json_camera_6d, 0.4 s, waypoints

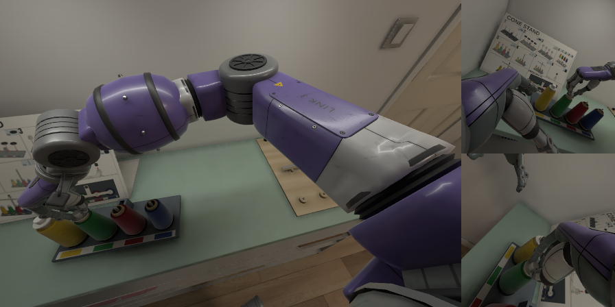R -352 131 349, -5 67 74, -98 10 -16, 7, tips 14 34 124, 24 58 125, 6 54 125, -10 43 56. L -462 262 183, 73 1 69, 55 60 -58, 96, tips 15 12 123, 21 -106 124, 4 -106 125, -13 -107 122. Base. Head -29 46. Camera 489, 0 -70 -72
{"right": {"position": [-0.352, 0.131, 0.349], "rotation": [0.184, 0.738, -0.649, -0.981, 0.101, -0.163], "gripper": 0.007, "thumb": [0.014, 0.034, 0.124], "index": [0.024, 0.058, 0.125], "middle": [0.006, 0.054, 0.125], "ring": [-0.010, 0.043, 0.056]}, "left": {"position": [-0.462, 0.262, 0.183], "rotation": [0.418, -0.799, -0.432, 0.546, 0.601, -0.583], "gripper": 0.096, "thumb": [0.015, 0.012, 0.123], "index": [0.021, -0.106, 0.124], "middle": [0.004, -0.106, 0.125], "ring": [-0.013, -0.107, 0.122]}, "base": [0.000, 0.000, 0.000], "head": [-0.506, 0.800]}

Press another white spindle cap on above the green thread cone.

{"right": {"position": [-0.352, 0.136, 0.356], "rotation": [0.184, 0.738, -0.649, -0.981, 0.098, -0.166], "gripper": 0.000, "thumb": [0.016, 0.046, 0.121], "index": [0.023, 0.053, 0.123], "middle": [0.006, 0.050, 0.123], "ring": [-0.010, 0.043, 0.056]}, "left": {"position": [-0.463, 0.262, 0.184], "rotation": [0.417, -0.799, -0.432, 0.546, 0.601, -0.584], "gripper": 0.096, "thumb": [0.015, 0.012, 0.123], "index": [0.021, -0.106, 0.124], "middle": [0.004, -0.106, 0.125], "ring": [-0.013, -0.107, 0.122]}, "base": [0.000, 0.000, 0.000], "head": [-0.503, 0.799]}
